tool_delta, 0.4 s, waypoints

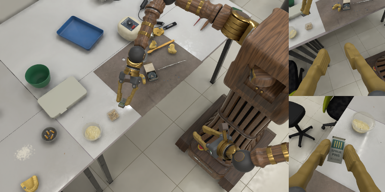R -80 1141 586, -28 64 -72, -89 12 45, 25. L 226 1042 399, -48 57 67, 82 3 57, 29. Camera 1272, 1 88 47, 100 -1 0

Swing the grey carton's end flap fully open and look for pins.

R498447489529503475497 L523487535501500499485
